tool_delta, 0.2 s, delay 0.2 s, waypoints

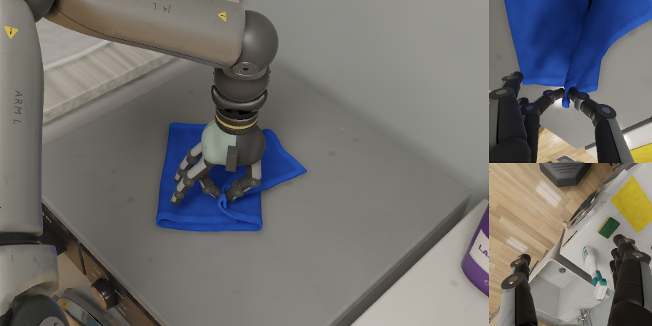R 294 473 24, 0 100 0, 2 0 100, 126, tips 0 -75 145, 23 74 147, 0 74 147, -23 74 147. L 8 732 674, -5 100 1, 100 5 -6, 2, tips 0 5 145, 23 -79 145, 0 -14 146, -23 -78 145. Camera 1656, 3 70 71, 100 -5 0

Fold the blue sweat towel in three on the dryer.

R500500500500500500500 L497453533500500500498t500480488i500500500m500531484r500500499
